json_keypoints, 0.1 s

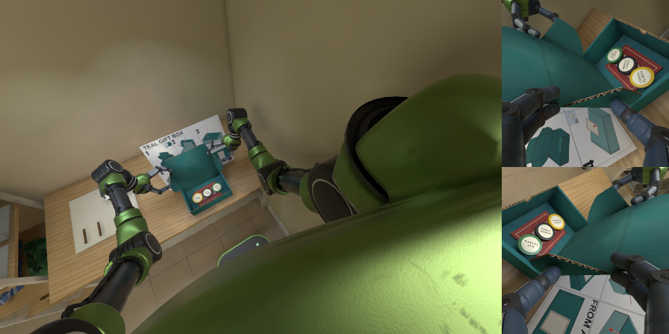R 582 -121 1030, 7 81 -58, 58 44 69, 60, tips 0 -39 146, 12 39 147, -12 38 147. L 584 125 1031, 6 -81 -58, -57 45 -69, 61, tips 0 39 145, 12 -39 146, -12 -38 147. Base. Camera 90 -33 1810, 39 -24 -89, -52 -86 0
{"right": {"points": [573.4, -218.1, 1099.8, 558.6, -138.2, 1002.9, 605.2, -103.0, 1058.1], "thumb": [0.0, -39.2, 145.6], "index": [11.5, 38.6, 146.9], "middle": [-11.5, 38.0, 146.6]}, "left": {"points": [576.2, 221.9, 1101.0, 560.7, 142.7, 1003.5, 607.0, 106.6, 1058.8], "thumb": [0.0, 39.3, 145.3], "index": [11.5, -38.6, 146.5], "middle": [-11.5, -38.3, 146.6]}, "base": [0.0, 0.0, 0.000]}

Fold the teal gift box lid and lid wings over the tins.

{"right": {"points": [576.3, -222.1, 1088.6, 557.5, -130.7, 1003.3, 605.4, -102.5, 1060.0], "thumb": [0.0, -38.1, 145.6], "index": [11.5, 39.6, 147.0], "middle": [-11.5, 37.7, 146.6]}, "left": {"points": [578.3, 225.8, 1089.9, 559.5, 135.0, 1004.1, 606.4, 106.2, 1060.5], "thumb": [0.0, 37.1, 146.3], "index": [11.5, -39.6, 146.3], "middle": [-11.5, -38.2, 146.6]}}
